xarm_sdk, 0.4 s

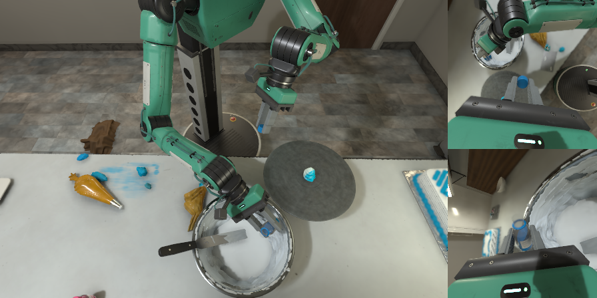R 705 -427 189, 87 9 -49, -33 -63 -70, 33. L 522 -277 338, 10 -40 -91, -90 34 -25, 23. Camera 758 -627 843, -42 36 -83, 68 73 -3
right.set_servo_cartesian([704.6, -427.3, 188.5, -125.0, -30.9, -63.9])
right.set_gripper_position(254)
left.set_servo_cartesian([522.4, -276.9, 337.6, -164.5, -19.4, -116.0])
left.set_gripper_position(175)

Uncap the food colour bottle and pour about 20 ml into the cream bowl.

right.set_servo_cartesian([724.6, -435.1, 181.7, -122.8, -22.5, -65.7])
right.set_gripper_position(208)
left.set_servo_cartesian([522.3, -276.5, 337.3, -164.5, -19.4, -116.0])
left.set_gripper_position(124)
